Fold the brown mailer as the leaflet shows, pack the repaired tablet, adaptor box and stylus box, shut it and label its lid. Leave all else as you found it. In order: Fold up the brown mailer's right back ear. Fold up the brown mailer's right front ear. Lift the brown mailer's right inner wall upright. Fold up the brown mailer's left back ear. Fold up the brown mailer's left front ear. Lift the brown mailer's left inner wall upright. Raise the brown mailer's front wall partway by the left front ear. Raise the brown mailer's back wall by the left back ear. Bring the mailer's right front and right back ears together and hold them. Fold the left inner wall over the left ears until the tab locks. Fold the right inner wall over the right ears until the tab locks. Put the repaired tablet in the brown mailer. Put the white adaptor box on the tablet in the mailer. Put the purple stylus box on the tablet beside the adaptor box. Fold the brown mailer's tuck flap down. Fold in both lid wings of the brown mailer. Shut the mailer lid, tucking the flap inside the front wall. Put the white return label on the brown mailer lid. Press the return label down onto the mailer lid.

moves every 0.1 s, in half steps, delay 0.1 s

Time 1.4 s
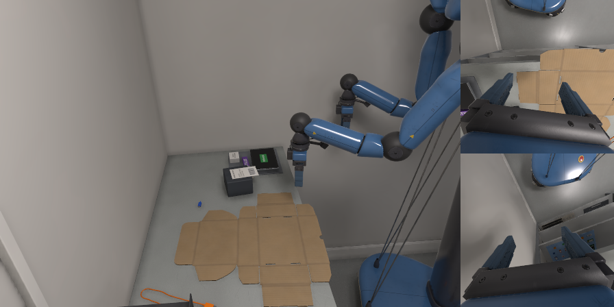C529 R620686625500600500479500402094e687652591 L552690537500600500479500402094e624642504

hold
B502501502
B506505506
B512511512
B518516519
L493504494 B524520524
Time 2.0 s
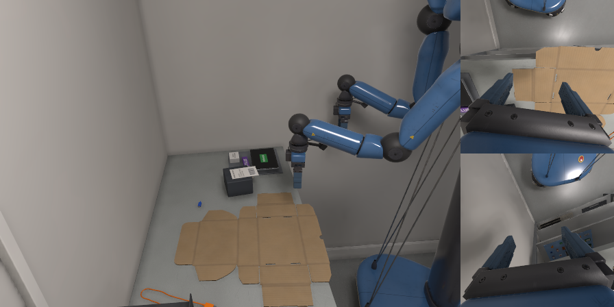C529 R614686621500600500482500402094e683652589 L548689532500600500481500402094e621642501

B528524528
B530527531
B532528534
B533529535
B532529535
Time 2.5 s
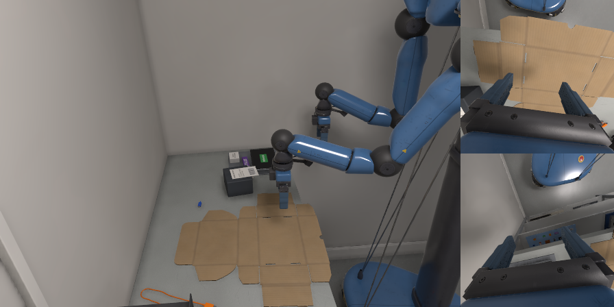C529 R585686600500600500493500400094e660652577 L530690503500600500493500400094e608642483

B531528533
B529525530
B526522527
B521519523
B516514517
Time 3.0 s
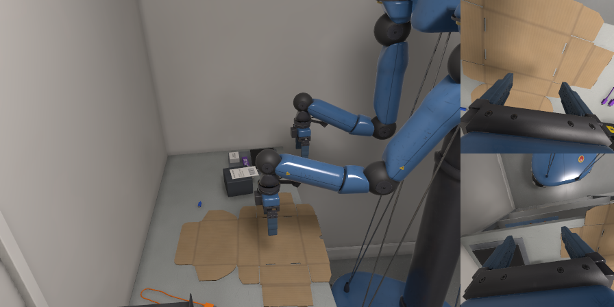C529 R559686575500600500505500400094e636652561 L516690473500600500505500400094e595642462

B511509511
B505504505
hold
hold
hold
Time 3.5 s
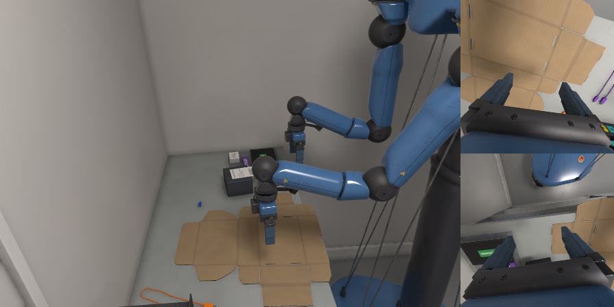C529 R554686569500600500508500400094e629652556 L514690466500600500508500400094e592642455

hold
hold
hold
R500506500e500508500 L500506500e500508500
R502518502e500520500 L502518502e500520500
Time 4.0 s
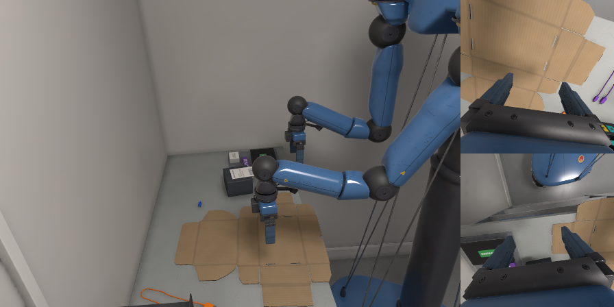C529 R554686569500600500508500400094e629652556 L514690466500600500508500400094e592642455

R502526502e500528500 L502526502e500528500
R500522500e500524500 L500522500e500522500
hold
hold
hold
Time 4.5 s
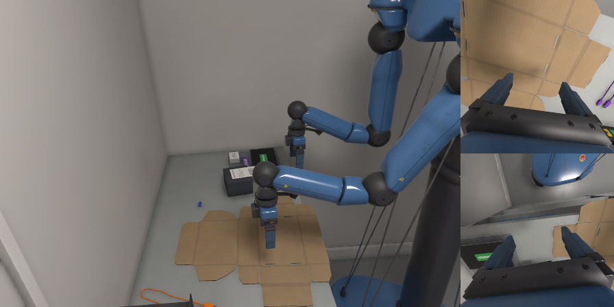C529 R554691569500600500508500400094e629657556 L514694466500600500508500400094e592647455

hold
hold
R466510470499496506460 L507508509504524502490
R433520439499492510460 L512518517510546503500
R421522426497492512460 L512520519513554505500
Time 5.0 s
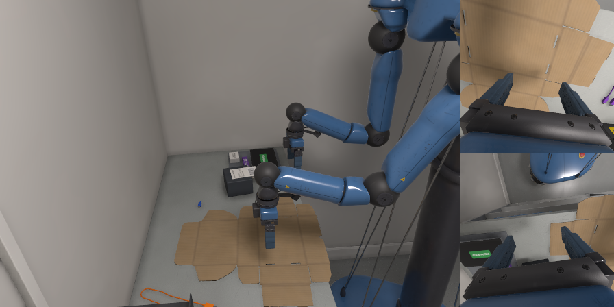C529 R547693563496600500511500401088e625657557 L515696468499600504490504401090e594648455

R419520425495496513463 L512520519513554505500
R419520427495498511500 L514520519511554505500
R419520429495500511500 L514520519511554507500
R419520429493502509500 L514520521511554509500
R420522433493504507500 L514520521511554509500
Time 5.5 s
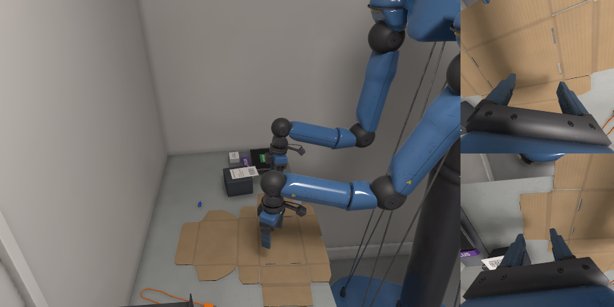C529 R525699543487599496512497401051e610656555 L519702473498599515441511420084e599650454

R419534445494510499500 L514520521513554509500
R421548461495514493500 L514522521513552509500
R427554478496516486500 L512520519511548511500
R439554491500516480500 L512516517509542511500
R453540497500514482500 L512516517509542511500
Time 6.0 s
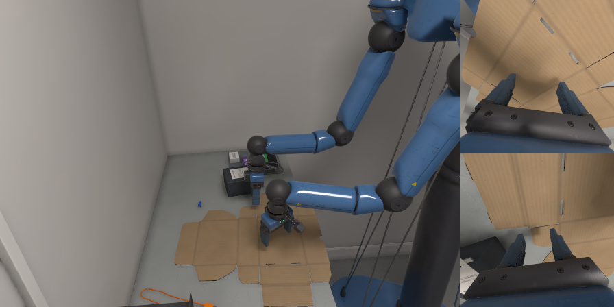C529 R506710533494600493501494400051e591651551 L522707478499597526412511454084e602651453

R478518500 L514518519512548513500
L514520521514552515500
L516520520514552515500
L514524517510540513500
L507534507505520507500
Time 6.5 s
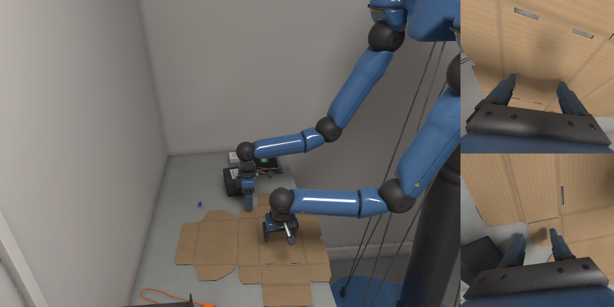C529 R502714533500600494496494400051e580645549 L526714484501593537400501501084e604652453

L502538502
L500530500
L500522500
L500526500
hold
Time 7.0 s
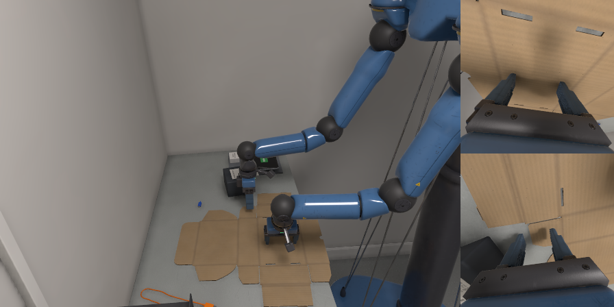C529 R503714533499600494496494400051e580645549 L527718484501593538400500504084e604652453

hold
hold
hold
R494502499
R492504499
hold
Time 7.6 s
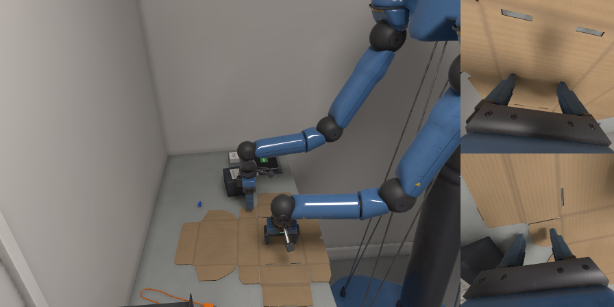C529 R502714533499600494496494400051e580645549 L527718484501593538400500504084e603652453

hold
hold
R494520497
R491536495
R491530491
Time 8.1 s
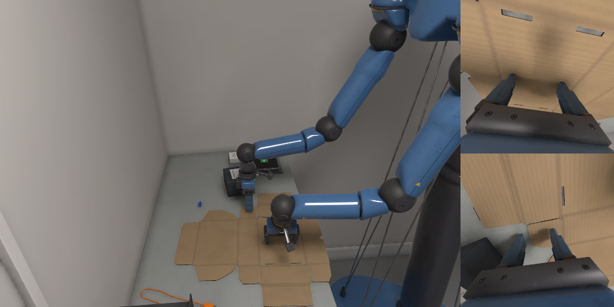C529 R502718533500600494496494400051e578644549 L527718484501593538400500504084e604652453

R493516491
R495506489
R494504485500498500500
R495496489
R495484493
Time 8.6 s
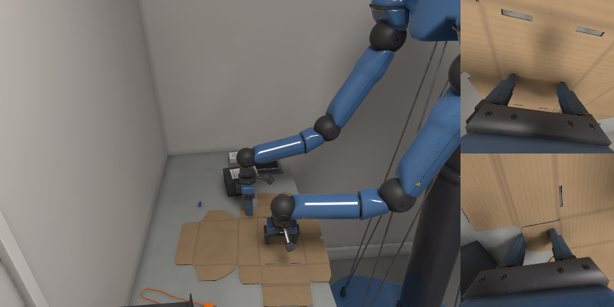C529 R501719530500600494497494400051e577643548 L527718484501593538400500504084e603652453

R495474493
R495472489
R494472485
R494472481
R494474479
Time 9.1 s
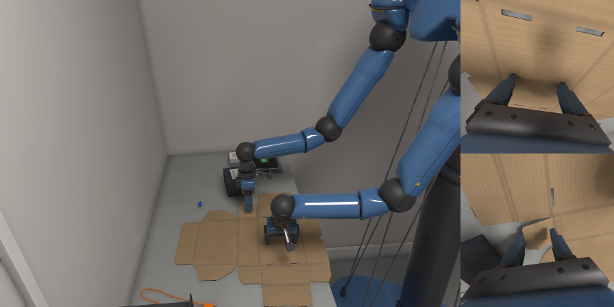C529 R501711529499600495497495400052e579644547 L527718484501593537400500504084e604652453

R493474473
R494472460
R494470446
R493480434
R492494432
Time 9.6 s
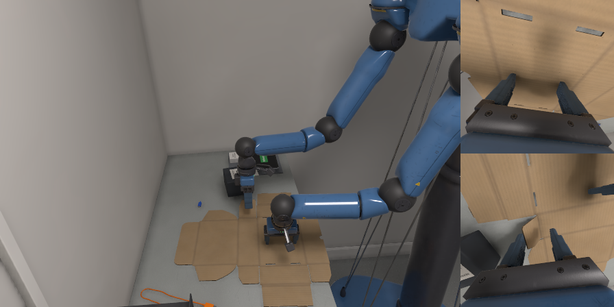C529 R501702519499600495497495400051e578643544 L527718484501593537400500504084e603652453

R492514432
R493532436
R494548444
R495560452
R492562463
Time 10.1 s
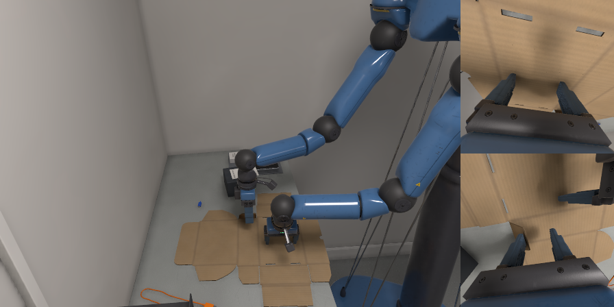C529 R501709501500600495497495400051e572637534 L527718484501592538400500504084e604652453

R493556471
R496536484
R495508494
R494468505
R496434517
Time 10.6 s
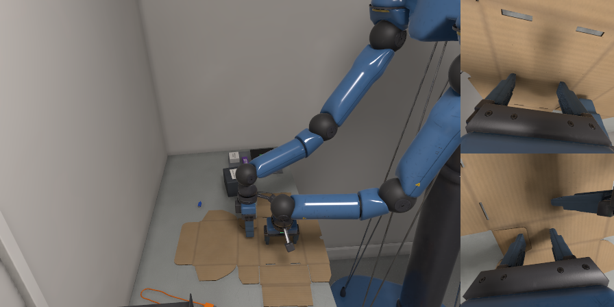C529 R500713497499600494497494400051e571635532 L527718484502593538400500504084e604652453

R498426538
R501434560500502500500
R516458569497504508500
R536480568492506519500
R556496564492506519500
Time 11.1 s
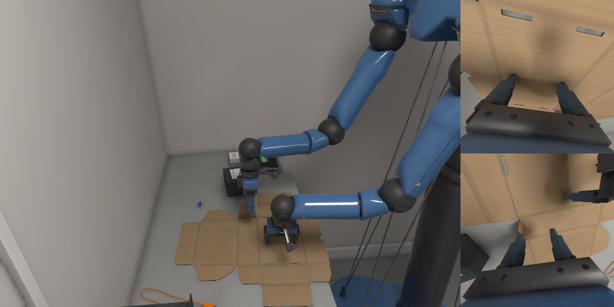C529 R505698512491599491495490401051e585647543 L527718484502593538400500504084e604652453

R567504559496506515500
R578514548
R584522535502500500500
R586526531502498498500
R586526531502498496500
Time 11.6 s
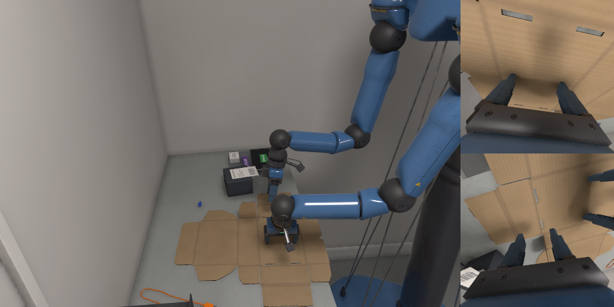C529 R525700524484598489494488401051e607655551 L527718484502593538400500504084e603652453

R586530529503498492500
R586534527505498487500
R579544521504496483500
R566554515506494481500
R541544507504496485500
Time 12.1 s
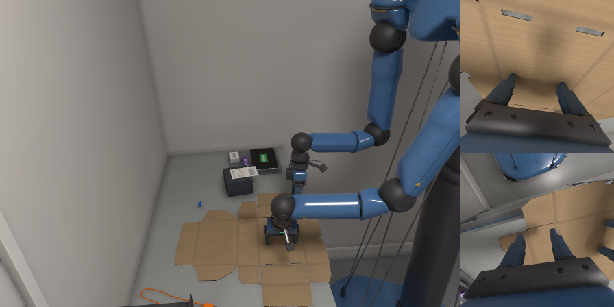C529 R551711531496600493496493400051e629657558 L527718484501593538400500504084e603652453

R516524502503498492500
R504510500
hold
R496502498500500498500
hold
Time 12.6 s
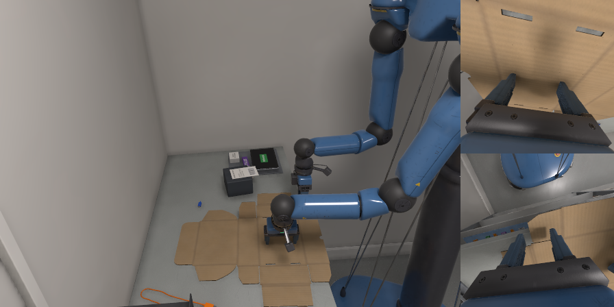C529 R554714531499600494497494400051e631657558 L527718484501593538400500504084e604652453

R494504501
R496518498
R499534494
R499532492
R497518490
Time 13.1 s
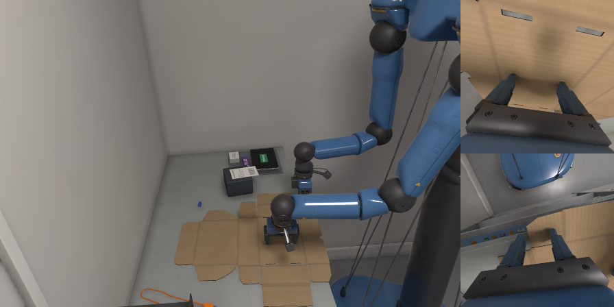C529 R555718531500600494497494400051e630657558 L527718484501593538400500504084e604652453

R495508489
R494504487
R494496487
R495486491
R495476493
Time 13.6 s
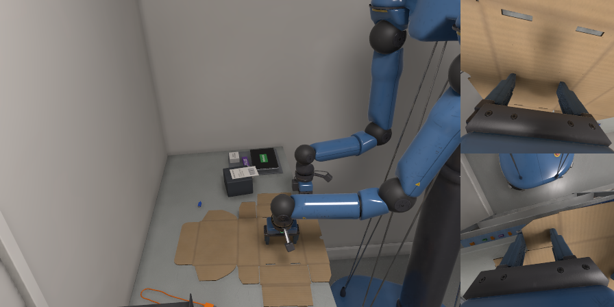C529 R555718528500600495497495400052e630657558 L527718484501593538400500504084e604652453

R495470491
R494470487
R494470483
R494472479
R493474475
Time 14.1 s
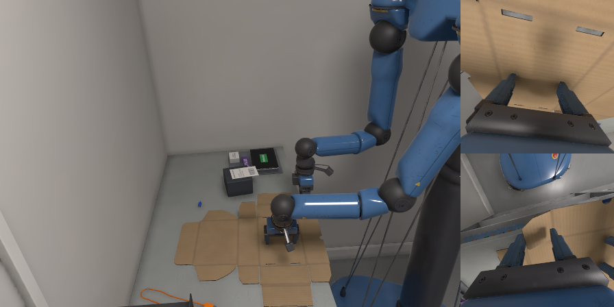C529 R555710526500600495497495400052e629657558 L527718484501593537400500504084e604652453

R494470462
R492466449
R493476438
R492490432
R492510430
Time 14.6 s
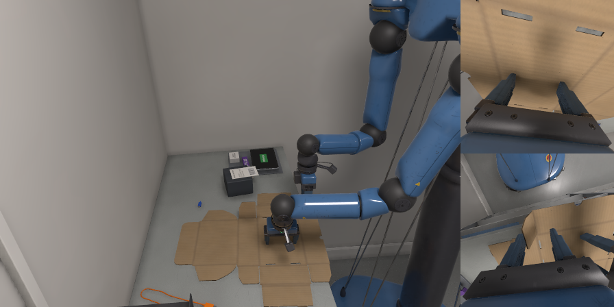C529 R554701512499600495497495400051e622657555 L527718484501593538400500504084e603652453

R493528434
R491544443
R492558451
R494564460
R492558469
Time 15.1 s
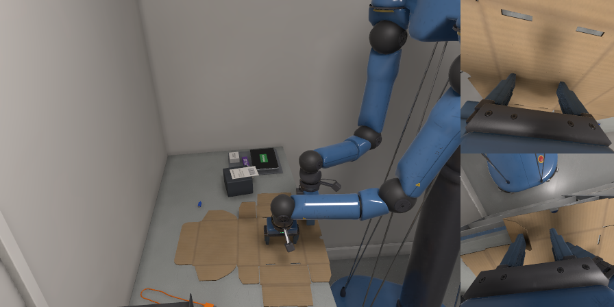C529 R554712497500600495497495400051e616657549 L527718484502593538400500504084e604652453

R494540483
hold
R496472502
R495436513
R496424533
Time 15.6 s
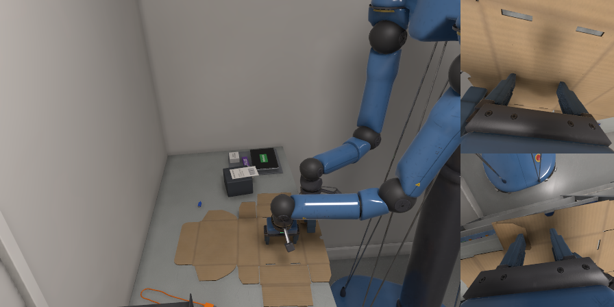C529 R554711496499600494497494400051e616656549 L527718484501593538400500504084e604652453

R496430557
R476450575498502504500
R453474584495504509500
R442496589497504508500
R442510591501504508500
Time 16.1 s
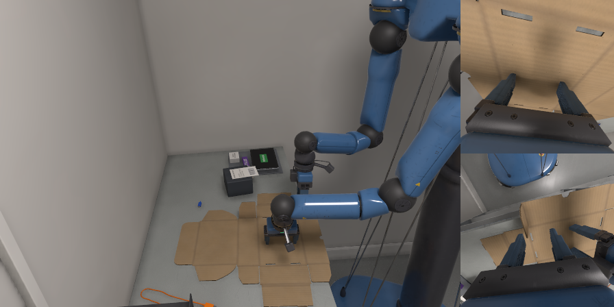C529 R548697514495599491495491401051e620657554 L527718484501593538400500504084e603652453

R444522591
R446530593
R448534590504500500500
R450538588506500497500
R459548581503498492500
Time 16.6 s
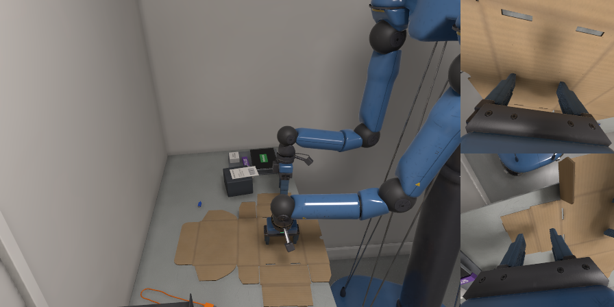C529 R533705541493599493494492400051e615657555 L527718484501593538400500504084e604652453

R470556570503496488500
R479544547503496490500
R486524522
R493510507
hold
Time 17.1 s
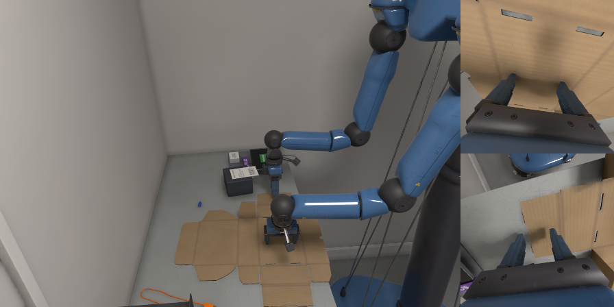C529 R529714552499600493496493400051e609656556 L527718484501593538400500504084e604652453

hold
R494522501
R494540501500498498500
R494532497
R493514493
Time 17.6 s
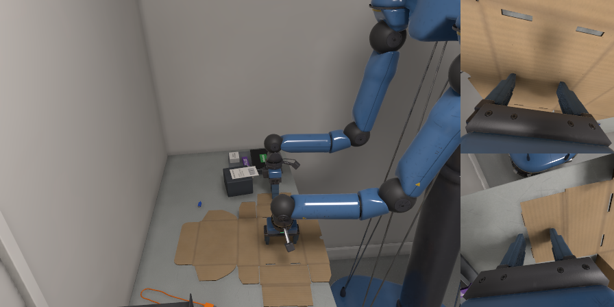C529 R529719552500600494497494400051e608656556 L527718484501593538400500504084e604652453

R495506489
R496504484500500500500
R496498486
R495490494
R495480494
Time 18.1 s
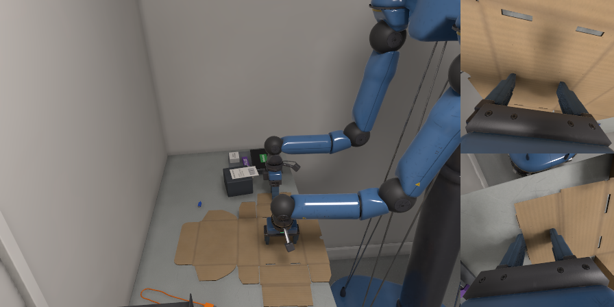C529 R529718550500600494497494400051e608656556 L527718484501593538400500504084e604652453

R495474491
R494470487
R494470483
R493470477
R495470470
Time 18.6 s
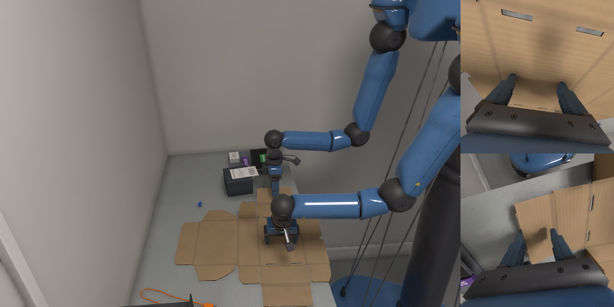C529 R529710548500600495497495400052e608656556 L527718484501593537400500504084e604652453

R494472464
R494474460
R494478460
R494484460
R494496462
